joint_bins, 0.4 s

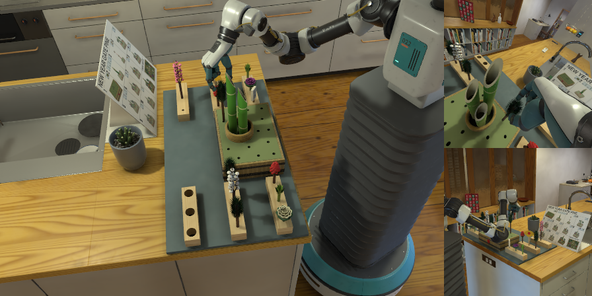R joints 32 41 114 52 -99 29, 504 -336 249, 1 26 -97, 100 -4 0, 20, tips 15 22 124, 15 71 125, 6 45 63, -10 43 56, -22 42 51. Torso joints 448. Base. Camera 987 550 1054, -32 -60 -74, -85 52 -6

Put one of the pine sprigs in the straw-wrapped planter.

125 127 128 127 131 127 15 128 128 128 128 128 128 128 128 128 128 128 128 128 128 128 128 128 128 128
